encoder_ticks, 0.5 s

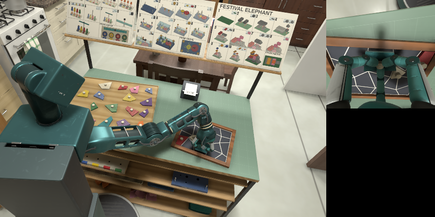R joints 63 61 51 -39 -97 -115, 287 -558 33, 0 0 -100, 74 67 0, 11, tips 0 -15 135, 11 6 135, -12 7 135. Torso joints 519. Base. Camera -359 -287 965, 70 -5 -71, 1 -100 8
2765,2744,2624,1608,943,734,11,0,-15,135,11,6,135,-12,7,135,519,0,0,2048

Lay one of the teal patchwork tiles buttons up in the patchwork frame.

2764,2728,2628,1607,948,747,0,0,-3,127,-6,-4,120,5,-4,120,519,0,0,2048
